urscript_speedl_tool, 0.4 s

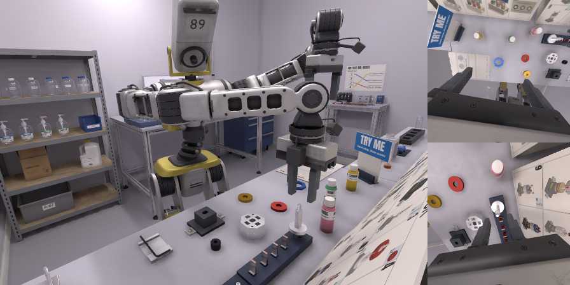R 186 257 455, 0 100 0, 63 0 -77, 36. L 324 78 701, 0 100 0, -85 0 -52, 110. Base. Camera 394, -1 28 96, 100 4 0

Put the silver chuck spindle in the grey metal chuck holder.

speedl(in_tool([0.002, -0.002, 0.017, 0.00, 0.00, 0.00]), a=5) # right
rq_move(171) # right
speedl(in_tool([0.000, 0.000, 0.000, 0.00, 0.00, 0.00]), a=5) # left
rq_move(0) # left
set_base([0.000, 0.000, 0.000])
